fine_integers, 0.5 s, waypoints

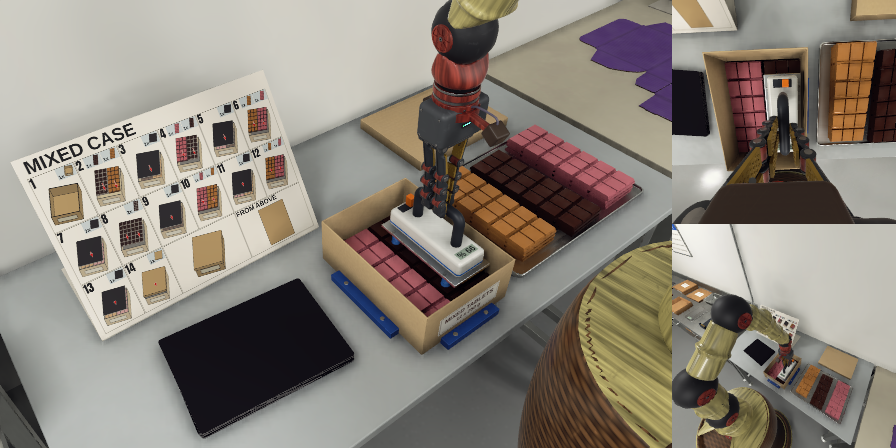R 462 -10 160, -1 0 -100, 0 -100 0, 17. Base. Camera -6 545 778, 58 -43 -69, -60 -80 -1
46243,-1049,15957,31390,6,-106,1738,0,0,0

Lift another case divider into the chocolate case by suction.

46232,-196,22469,31401,3,-104,933,-1,2,1
